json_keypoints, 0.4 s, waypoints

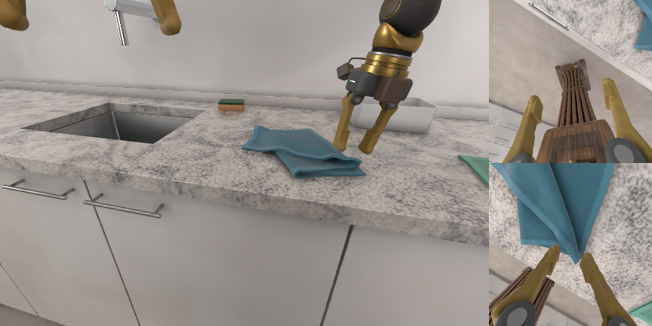R 394 -424 1045, 7 12 -99, -45 -88 -14, 36. L 426 -59 1226, 0 0 -100, 0 -100 0, 100. Camera 169 -48 1205, 76 -46 -47, -52 -86 1
{"right": {"points": [385.8, -438.1, 1163.8, 406.9, -399.0, 1048.9, 382.0, -448.6, 1041.1]}, "left": {"points": [426.0, -59.8, 1345.7, 425.8, -119.3, 1225.5, 425.8, 0.7, 1225.9]}}

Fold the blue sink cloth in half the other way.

{"right": {"points": [500.3, -380.5, 1209.9, 503.0, -347.8, 1091.2, 505.0, -403.8, 1089.0]}, "left": {"points": [426.2, -59.2, 1345.6, 426.1, -118.9, 1225.4, 426.1, 1.1, 1225.7]}}
